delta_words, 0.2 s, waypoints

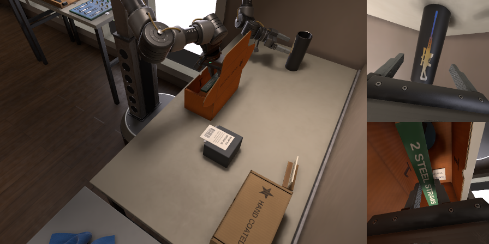R 157 749 913, 24 96 13, -81 12 58, 31. L 547 754 1170, 93 27 -24, 25 0 97, 106. Base. Camera 884, 1 76 65, 100 -1 0

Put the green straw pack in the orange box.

R right 3 down 44 near 2 tipaway 0 close 2 L right 0 B500500500
